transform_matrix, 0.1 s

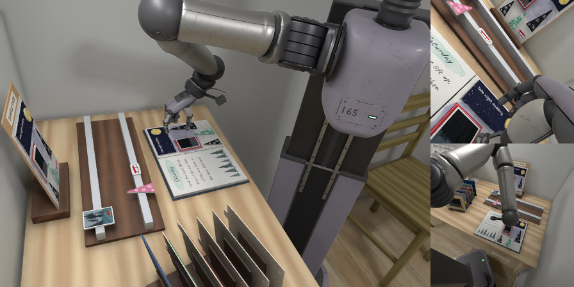R 46 -433 66, 0 1 -100, 67 -74 0, 32, tips 13 8 105, 13 68 105, 5 37 62, -8 34 56. Base. Camera 764 -127 623, -77 -20 -61, -33 94 11
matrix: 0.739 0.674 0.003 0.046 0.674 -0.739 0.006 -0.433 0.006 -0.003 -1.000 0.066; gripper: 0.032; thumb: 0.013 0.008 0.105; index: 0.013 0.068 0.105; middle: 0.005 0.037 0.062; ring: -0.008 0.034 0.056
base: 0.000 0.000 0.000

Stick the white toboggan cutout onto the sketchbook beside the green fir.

matrix: 0.751 0.661 0.008 0.097 0.661 -0.751 0.000 -0.473 0.006 0.005 -1.000 0.071; gripper: 0.024; thumb: 0.013 0.017 0.104; index: 0.013 0.061 0.104; middle: 0.005 0.037 0.061; ring: -0.008 0.034 0.055
